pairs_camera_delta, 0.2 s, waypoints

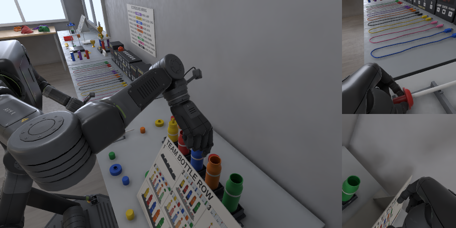R 69 93 544, 0 85 53, 67 40 -63, 29, tips 15 16 125, 15 77 126, 7 43 74, -10 40 66, -22 39 60. L -465 7 1245, 44 58 68, 49 48 -73, 2, tips 15 -34 124, 16 -57 125, 6 -44 68, -10 -40 59, -21 -40 54. Base. Camera 732, -1 -83 -56

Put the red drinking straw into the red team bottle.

R: position x=+0 y=+0 z=+0 grip=-1 thumb thumb_x=+0 thumb_y=+0 thumb_z=+0 index index_x=+0 index_y=+0 index_z=+0 middle middle_x=+0 middle_y=+0 middle_z=+0 ring ring_x=+0 ring_y=+0 ring_z=+0 little little_x=+0 little_y=+0 little_z=+0 | L: position x=+0 y=-6 z=-4 grip=-2 thumb thumb_x=+2 thumb_y=-16 thumb_z=-5 index index_x=+2 index_y=+14 index_z=-5 middle middle_x=+0 middle_y=+0 middle_z=-2 ring ring_x=+0 ring_y=-1 ring_z=-2 little little_x=+0 little_y=-1 little_z=-2 | base forward=+0 left=+0 turn_left=+0.0
